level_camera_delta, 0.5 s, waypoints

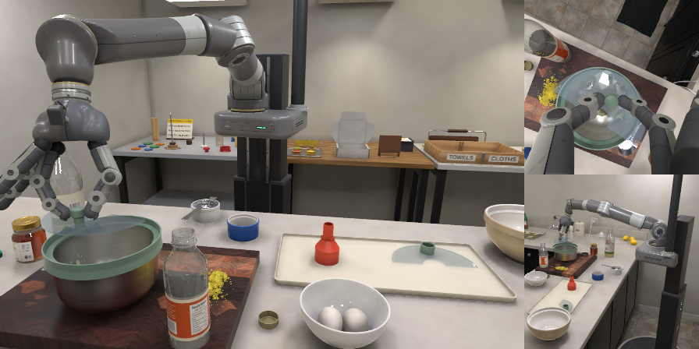R -310 220 559, 6 95 -31, -98 0 -20, 19, tips 0 -23 176, 30 127 155, 0 20 177, -30 127 155. Base. Camera 445, 0 28 96, 100 0 0

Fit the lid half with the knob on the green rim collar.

R502532496500500500485t500506498i500501499m500492497r500500500 B500500500
